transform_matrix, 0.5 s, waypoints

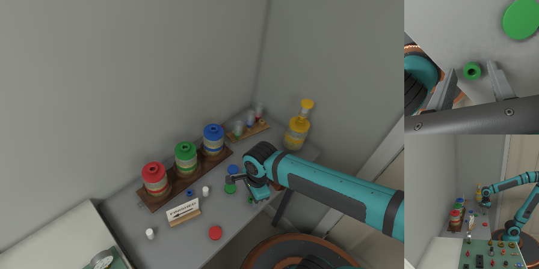R 361 -35 804, 0 0 -100, 87 -50 0, 44. Camera 194 389 1595, 46 -50 -73, -75 -67 -2
matrix: 0.500 0.866 -0.004 0.361 0.866 -0.500 -0.002 -0.035 -0.004 -0.002 -1.000 0.804; gripper: 0.044

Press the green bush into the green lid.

matrix: 0.496 0.868 -0.003 0.361 0.868 -0.496 0.000 -0.035 -0.001 -0.003 -1.000 0.804; gripper: 0.000
